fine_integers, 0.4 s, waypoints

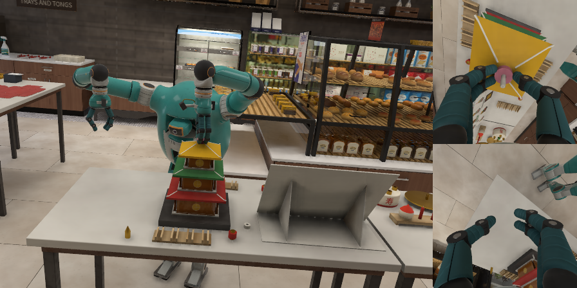R 473 -232 213, 0 0 -100, -85 53 0, 31, tips 0 -24 145, 12 23 146, -12 24 146. L 593 279 292, 1 2 -100, -82 -57 -2, 26, tips 0 21 145, 12 -21 147, -12 -23 147. Base. Camera 1713 694 678, -90 -29 -32, -33 94 8
47251,-23169,21322,-15288,27444,-33,3068,0,-2424,14508,1151,2348,14632,-1152,2361,14619,59337,27926,29208,-27638,14377,48,2621,0,2148,14545,1151,-2071,14676,-1151,-2294,14663,0,0,0

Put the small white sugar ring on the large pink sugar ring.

47252,-23167,21319,-15289,27445,-31,3097,0,-2495,14518,1152,2394,14614,-1152,2371,14613,59340,27920,29206,-27637,14378,50,3967,0,2885,14544,1152,-2818,14673,-1151,-2795,14665,16,5,-3
